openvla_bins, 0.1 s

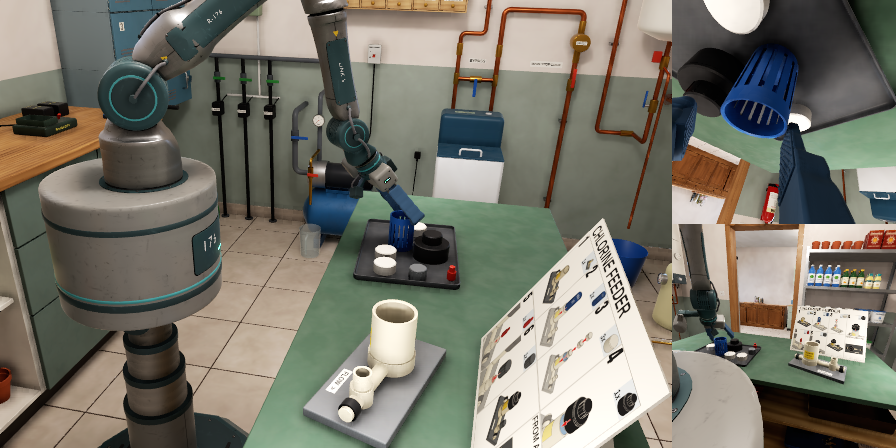R 158 -39 1330, 54 65 54, -39 -38 84, 80. Camera 1386, 3 -92 -40

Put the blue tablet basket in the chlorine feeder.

128 129 128 128 128 128 226
